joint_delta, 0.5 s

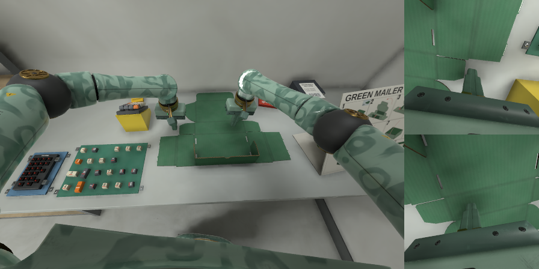R joints 76 7 -81 44 105 -91 51, 595 -83 36, -3 12 -99, -19 97 13, 0. L joints 87 26 -107 73 110 -79 76, 548 172 33, 0 0 -100, -9 100 0, 0. Torso joints 334. Base. Head 6 54. Camera 141 8 560, 58 6 -81, 11 -99 0

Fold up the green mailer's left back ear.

R483471506439480531473500 L474485502450488523504515 B500500500
